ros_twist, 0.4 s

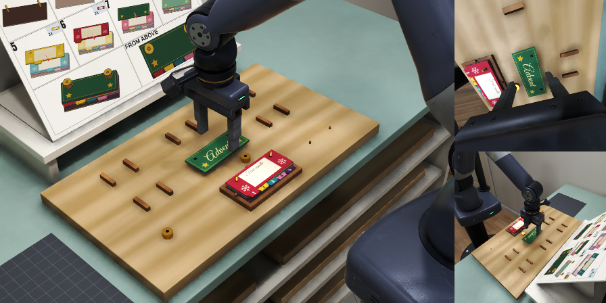R 486 178 76, 0 -1 -100, 97 23 0, 64. Camera -330 701 843, 64 -43 -64, -57 -82 -2

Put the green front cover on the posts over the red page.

twist: {linear: {x: 0.006, y: 0.001, z: -0.003}, angular: {x: 0.00, y: 0.00, z: 0.00}}
gripper: {position: 0.064}
